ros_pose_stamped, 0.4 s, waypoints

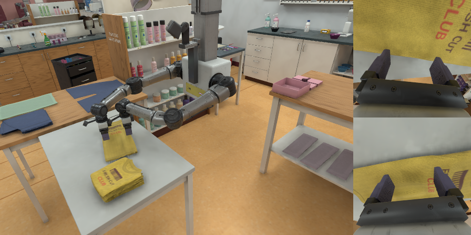R 710 -139 51, -1 0 -100, -28 -96 0, 85. L 575 -98 51, 0 0 -100, -28 -96 0, 86. Base. Camera 989 1085 831, -48 -71 -51, -81 58 -5
right_pose: {position: {x: 0.7095, y: -0.1390, z: 0.0508}, orientation: {x: 0.990, y: -0.140, z: -0.003, w: 0.002}}
right_gripper: {position: 0.0854}
left_pose: {position: {x: 0.5750, y: -0.0983, z: 0.0507}, orientation: {x: -0.990, y: 0.139, z: 0.002, w: 0.000}}
left_gripper: {position: 0.0856}
base: {forward: 0.0000, left: 0.0000, turn_left: 0.000}

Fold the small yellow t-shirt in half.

right_pose: {position: {x: 0.7111, y: -0.1411, z: 0.0256}, orientation: {x: 0.990, y: -0.140, z: 0.002, w: -0.002}}
left_pose: {position: {x: 0.5746, y: -0.1002, z: 0.0253}, orientation: {x: -0.990, y: 0.140, z: 0.003, w: 0.000}}
base: {forward: -0.0001, left: 0.0000, turn_left: 0.000}
